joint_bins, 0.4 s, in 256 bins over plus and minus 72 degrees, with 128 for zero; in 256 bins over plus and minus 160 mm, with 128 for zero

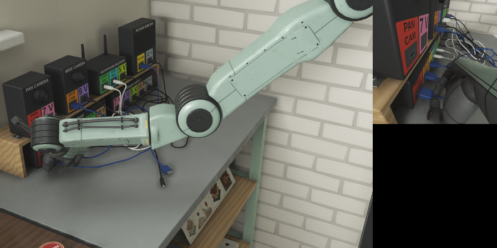R joints -31 42 45 -46 -90 137, 744 193 13, 48 -4 -87, -8 -100 0, 0, tips 21 43 129, 25 67 131, 8 54 76, -14 51 68. Torso joints 638. Base. Camera -47 1004 707, 39 -80 -46, -90 -44 2

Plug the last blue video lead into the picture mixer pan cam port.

128 125 137 130 123 127 0 128 128 128 128 128 128 128 128 128 128 128 128 128 128 128 128
